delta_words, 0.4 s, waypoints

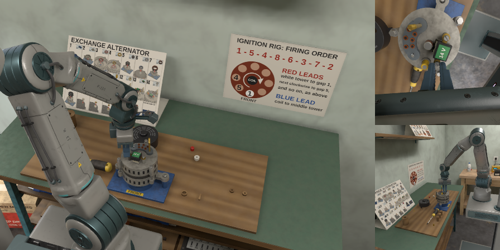R -153 905 872, 0 100 0, 14 0 -99, 8. Base. Camera 1087, 3 67 74, 100 -4 0

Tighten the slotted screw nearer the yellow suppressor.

R right 2 away 6 cw 44 close 8 B500500500
